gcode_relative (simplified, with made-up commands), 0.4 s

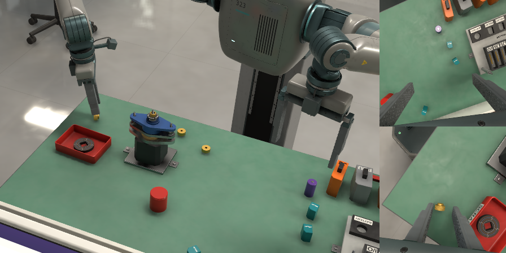R 549 -284 58, -11 12 -99, 76 65 0, 42. L 582 371 265, 0 0 -100, 0 100 0, 128. Camera 1545 633 1051, -68 -40 -62, -56 83 8

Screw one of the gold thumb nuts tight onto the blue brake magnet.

T1 G91 G1 X0.7 Y-6.8 Z-5.0 A16.9 B14.0 C2.7 S41.7
T2 G91 G1 X0.1 Y-0.4 Z0.1
